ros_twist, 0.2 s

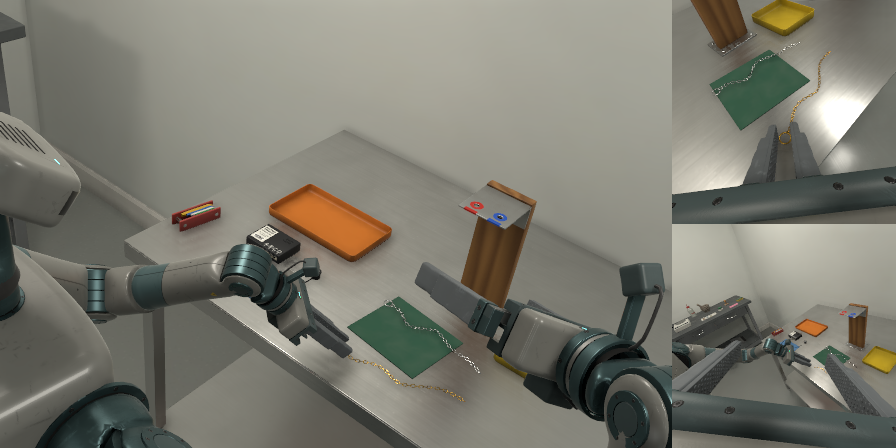R 397 -376 1331, 41 84 -36, 75 -54 -39, 128. L 645 -18 835, 59 -39 -71, -56 -83 -1, 19. Camera -185 -653 1837, 63 52 -58, 69 -71 11

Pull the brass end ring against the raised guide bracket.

right_twist: {linear: {x: -0.005, y: -0.001, z: 0.109}, angular: {x: 0.00, y: 0.00, z: 0.00}}
right_gripper: {position: 0.128}
left_twist: {linear: {x: -0.002, y: 0.002, z: 0.109}, angular: {x: 0.00, y: 0.00, z: 0.00}}
left_gripper: {position: 0.017}
